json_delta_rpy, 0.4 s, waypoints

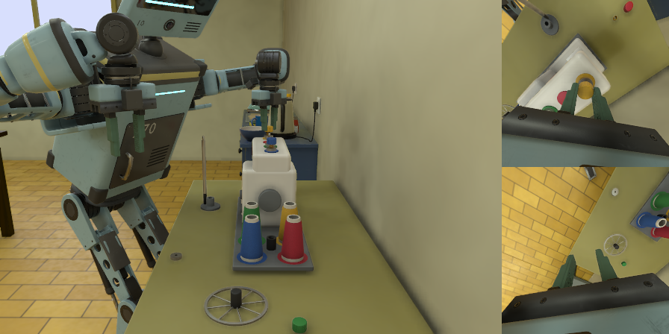R 398 -405 343, 0 0 -100, 33 95 0, 38. L 386 241 287, 1 0 -100, 46 89 1, 26. Base. Camera 968 -958 517, -46 85 -27, 88 48 0

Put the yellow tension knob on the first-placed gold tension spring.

{"right": {"position": {"x": -0.2, "y": 0.0, "z": -0.5}}, "left": {"position": {"x": 0.2, "y": -0.8, "z": -3.0}, "rotation": {"roll": 0.0, "pitch": 0.2, "yaw": -26.6}, "grip": 0.34}, "base": {"forward": -0.1, "left": 0.1, "turn_left": 0.0}}
